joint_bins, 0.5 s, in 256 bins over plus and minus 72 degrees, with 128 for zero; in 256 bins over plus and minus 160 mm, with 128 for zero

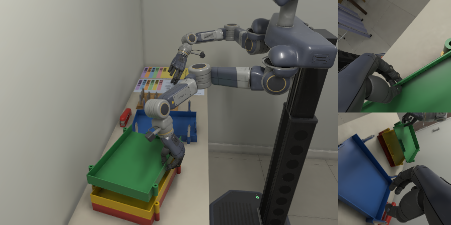R joints 66 86 -90 99 114 -52 -77, 498 -187 234, 42 6 -90, -3 100 5, 28, tips 15 26 124, 24 68 125, 6 68 125, -10 40 66, -21 39 60. L joints -15 81 90 73 -98 -93 108, 472 400 150, 32 -8 -94, 92 -22 33, 0, tips 15 -40 124, 24 -53 126, 6 -53 124, -10 -42 56, -22 -41 51. Torso joints 673. Base. Camera 383 1202 868, 9 -85 -52, -99 -10 0

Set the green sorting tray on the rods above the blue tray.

128 128 128 128 128 128 128 72 128 128 128 128 128 128 128 128 128 128 128 128 128 128 128 110 130 125 144 126 129 107 0 128 128 128 128 128 128 128 128 128 127 127 128 128 128 128 127 128 128 128
